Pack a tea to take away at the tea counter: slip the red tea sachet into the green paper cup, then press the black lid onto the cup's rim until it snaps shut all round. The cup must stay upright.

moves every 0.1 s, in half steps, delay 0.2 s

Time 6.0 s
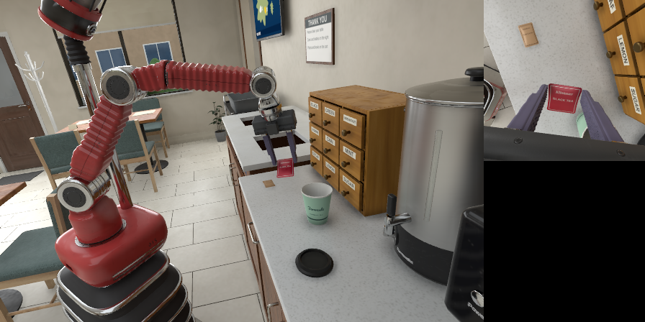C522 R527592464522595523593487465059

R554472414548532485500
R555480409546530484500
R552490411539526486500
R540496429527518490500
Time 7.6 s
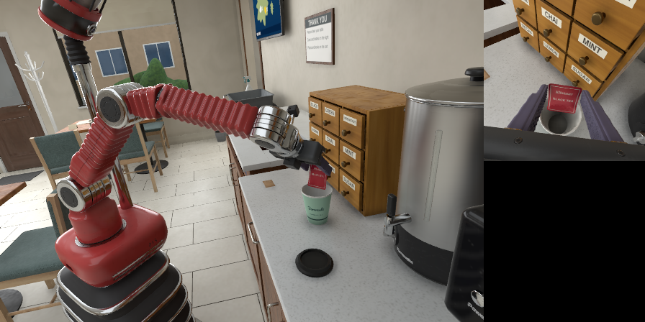C522 R545592438551564558575500434059

R500532503
R498524501500500500517
R498514501
R500506500
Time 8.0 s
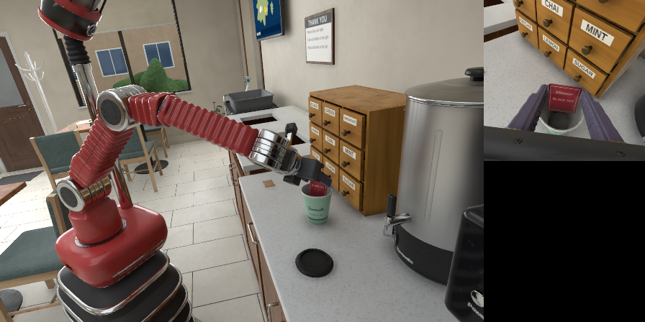C522 R545600437551562560576500435059

R500500500
hold
hold
hold
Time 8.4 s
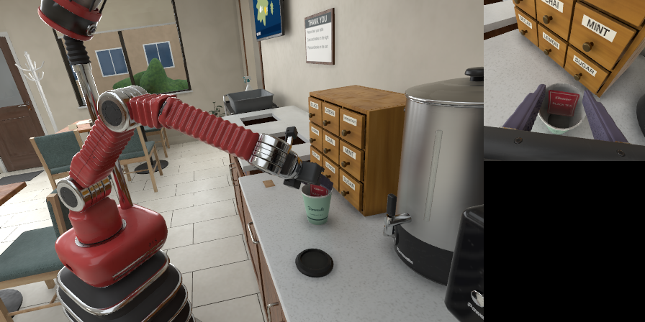C522 R545601437551562560576500435075

hold
hold
hold
R497482492498506504540
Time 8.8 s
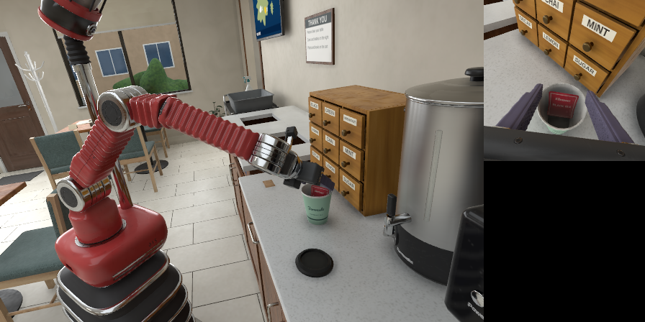C522 R545601437551562560576500435076

R494466477494514509540
R486462446490524517540
R480476418488534524540
R475496400485542531500
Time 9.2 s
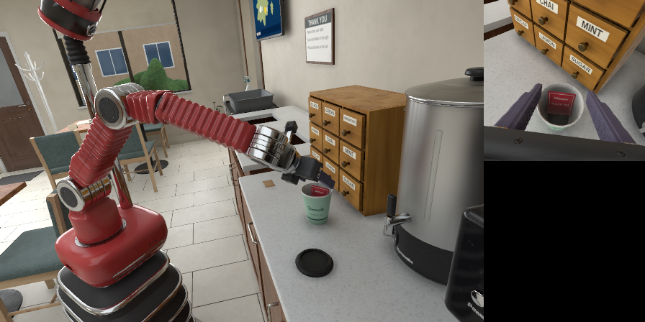C522 R543597433552567553570502428087

R472510397482546533500
R471526398482548533500
R470534401482548533500
R470550403483548534500
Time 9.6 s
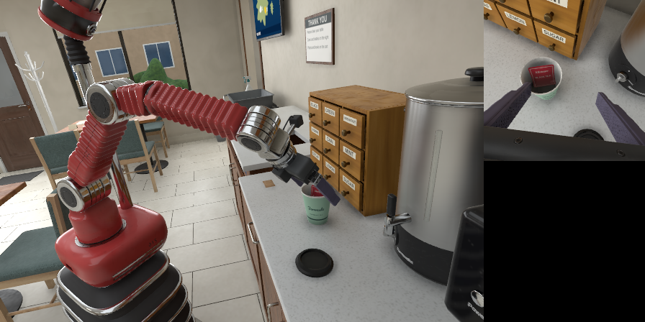C522 R538598412549582529544506410118

R471562408483546534500
R474574423485538528500
R480574441488526518500
R487564465493514510500
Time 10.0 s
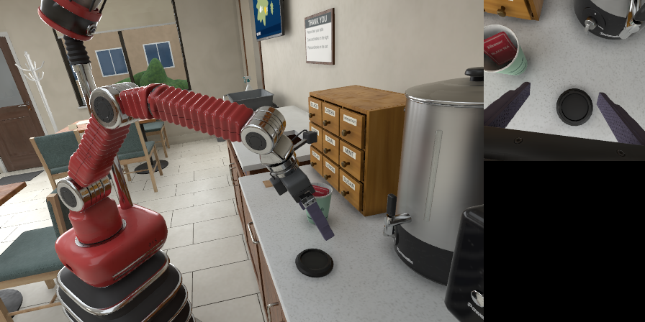C522 R533610394536593507514502401118

R494546485
R498524497
hold
hold
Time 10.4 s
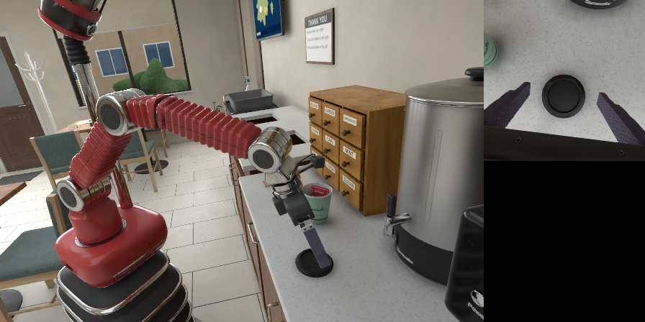C522 R531620390532595502508500400118

R500498500
hold
R500504500500500500490
R502512499
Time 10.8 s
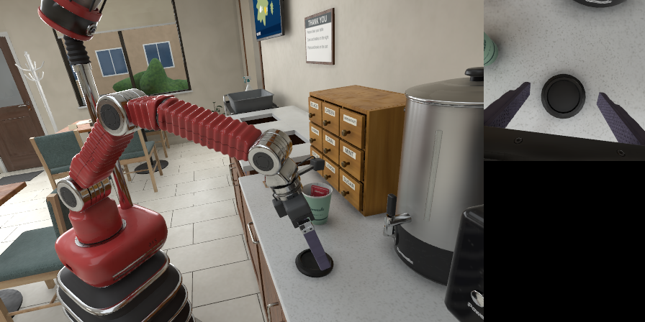C522 R531621389532595502508500400118

R504526499500498500500
R504536499
R500538500
R498528501
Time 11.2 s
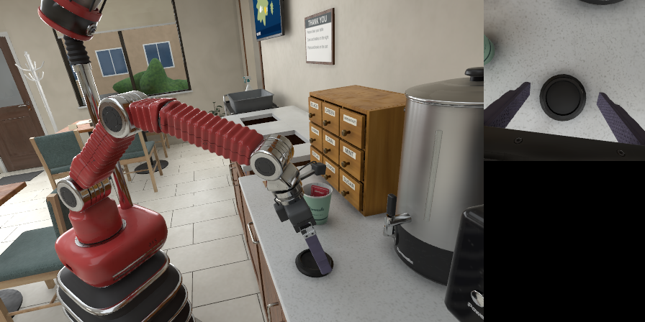C522 R532625389532595503509500400113

R500520500
R500514500
R498510501
hold
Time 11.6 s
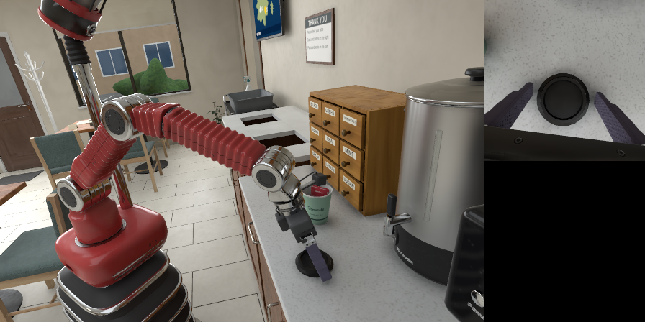C522 R532631389532595503509500400108

R498502501
hold
R500502500500500500472
R500504500
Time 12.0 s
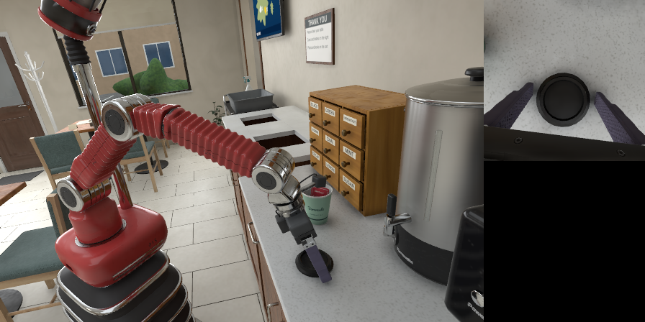C522 R532631389532595502509500400108

hold
hold
hold
hold
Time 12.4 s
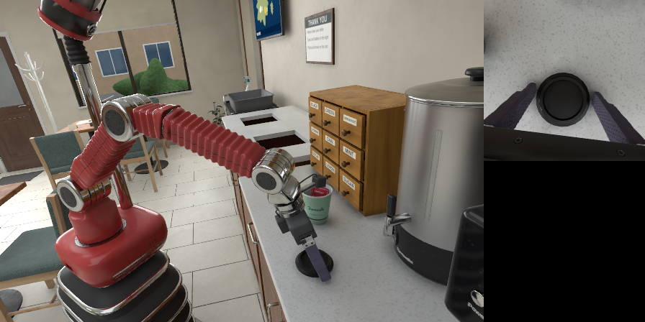C522 R532631389532595502509500400093

hold
hold
hold
hold
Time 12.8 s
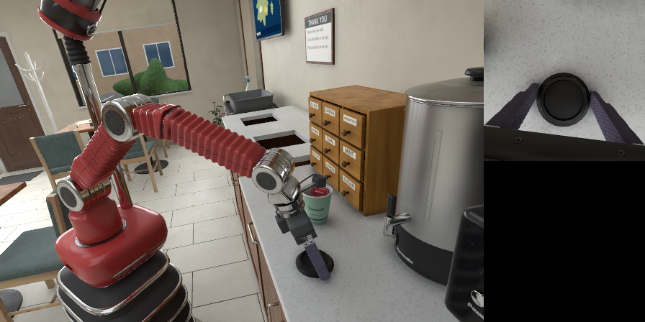C522 R532631389532595503509500400091

R500490503
R500474503
R502446506
R502424513500502500500
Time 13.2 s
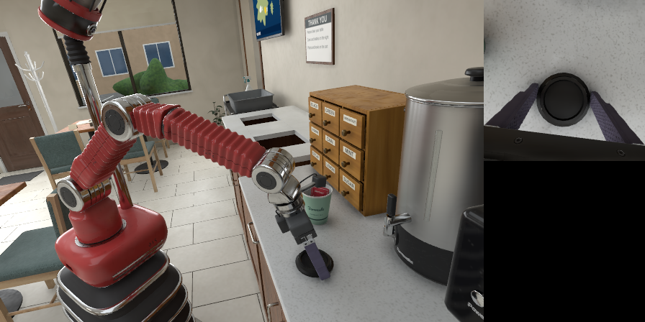C522 R532629389532595502509500400091

R506404525
R511398539500502500500
R517404557501502502500
R520414572501504502500
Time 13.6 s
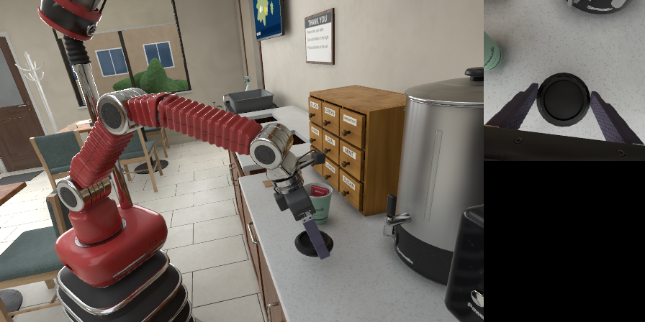C522 R533613394533595502507500400091

R523430587
R527442596502504499500
R529460602
R529472605
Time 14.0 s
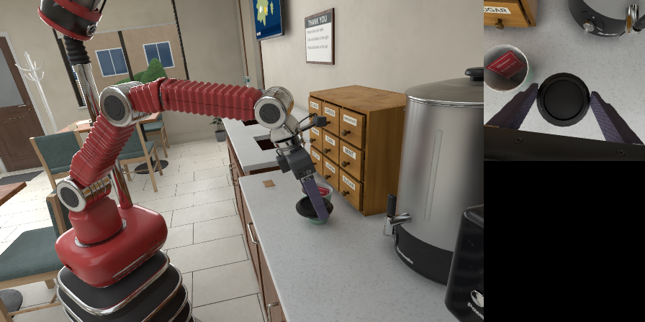C522 R538598410532595502505500400091

R527488599500502500500
R524496588
R518502566
R510502545
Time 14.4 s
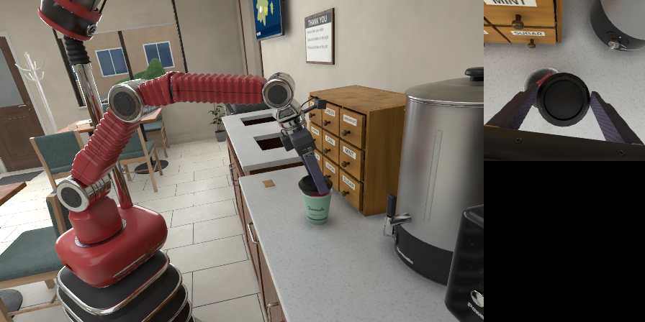C522 R543595430532595501503500400091

R505502521
R501500509
hold
hold
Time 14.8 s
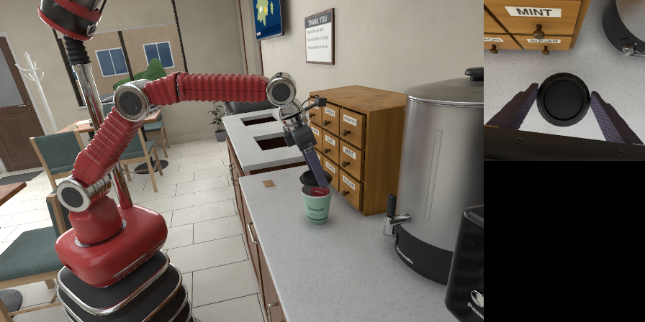C522 R545596435532595501503500400091

hold
R500512497
R501526494
R501532494
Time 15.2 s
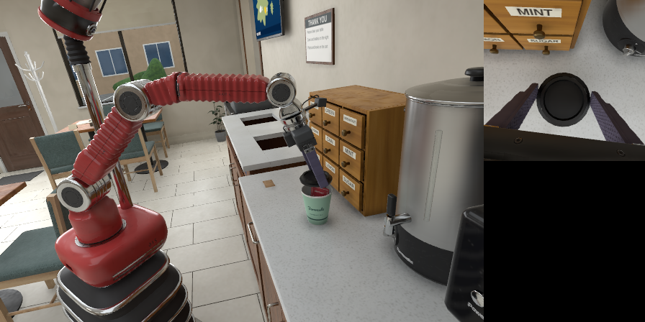C522 R545596435532595501503500400091

R499524498499500498500
R498520501
R500514500
R500512500
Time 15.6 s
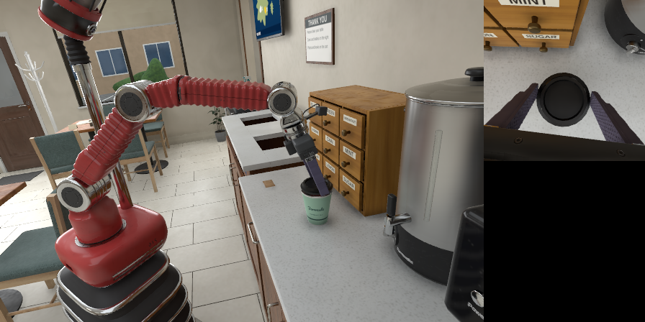C522 R545603435533594501503500400091

R500510500
R498514501
R500520500
R500526500
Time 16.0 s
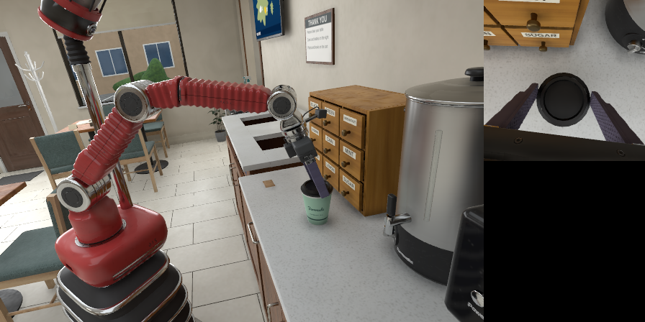C522 R545604435533594501503500400091

R498530501
hold
hold
hold
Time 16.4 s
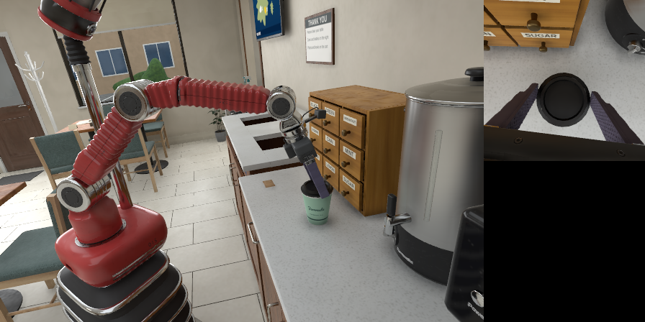C522 R545604435534594501503500400091

R500516500
R500504500500500503512
R500502500
hold
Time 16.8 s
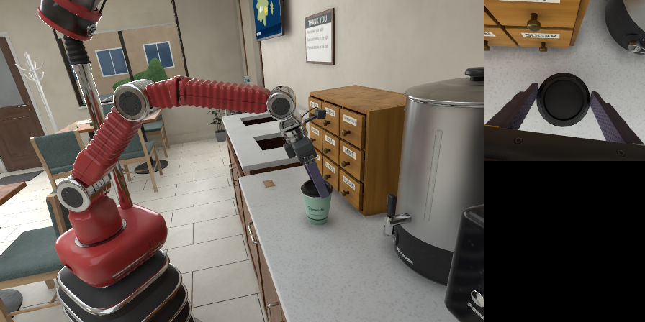C522 R545604435533594501503500400091

hold
hold
R498496501
R498494501500500500524
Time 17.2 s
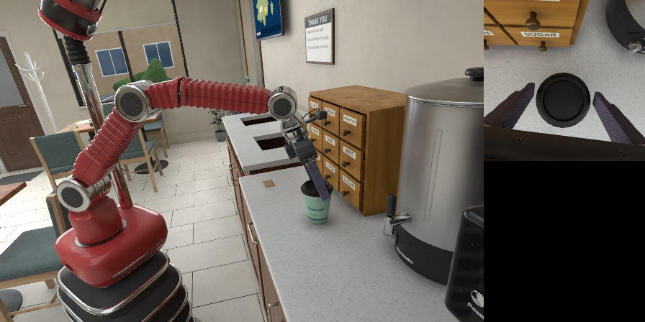C522 R545605435533594501503500400103

R498482501
R497466500
R490446500
R480434500
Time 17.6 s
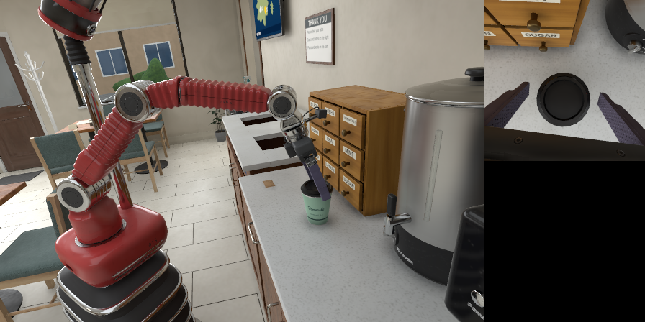C522 R545602435533594501503500400127

R463426500
R447426499
R437436498
R440452499
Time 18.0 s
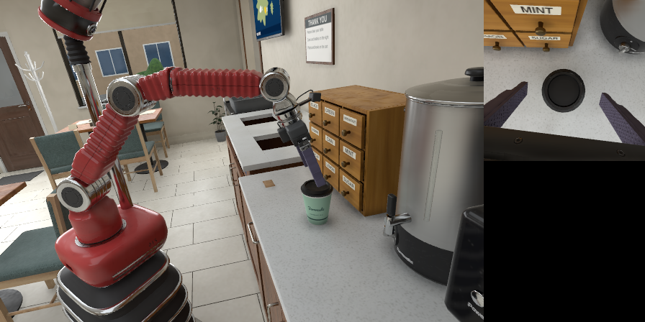C522 R539588435533594501503500400127

R453470500
R467482499
R483490500
hold
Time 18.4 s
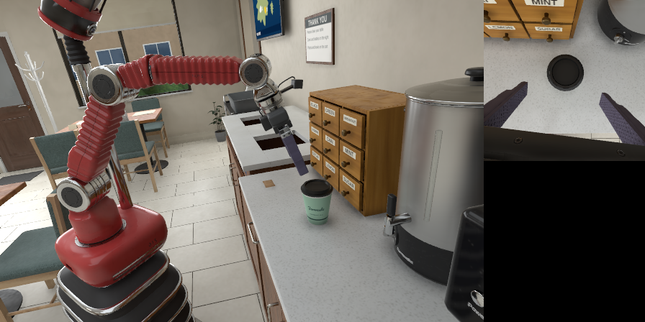C522 R529582434533594501503500400127

R498498501
hold
hold
hold
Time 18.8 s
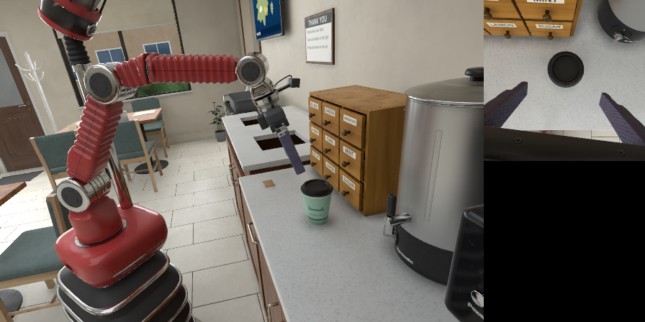C522 R528581434533594501503500400127

hold
hold
hold
hold
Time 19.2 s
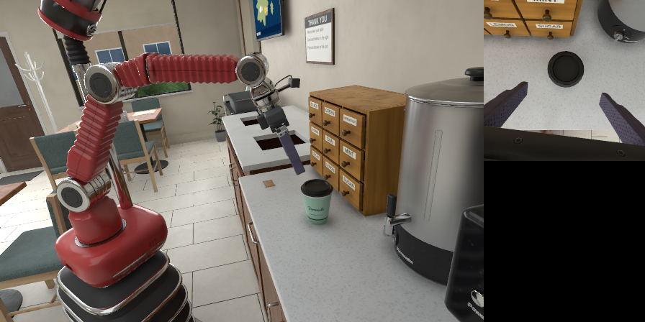C522 R528581434533594501503500400127

hold
hold
hold
hold
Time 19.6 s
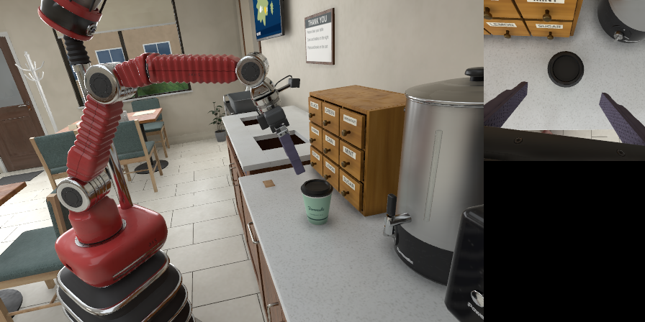C522 R528581434533594501503500400127

done
